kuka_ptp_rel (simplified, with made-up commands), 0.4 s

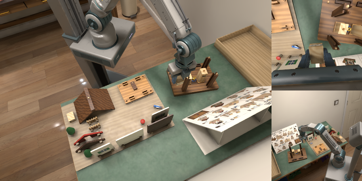R joints 4 32 -20 97 12 53 18, 561 -167 169, 0 -1 -100, 72 69 0, 34. Torso joints 556. Base. Camera 583 -628 841, -24 43 -87, 92 39 -6

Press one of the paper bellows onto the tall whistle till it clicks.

PTP_REL {A1 -8.69, A2 3.94, A3 -0.67, A4 -13.24, A5 0.82, A6 9.42, A7 18.42}
GRIP(23.4)
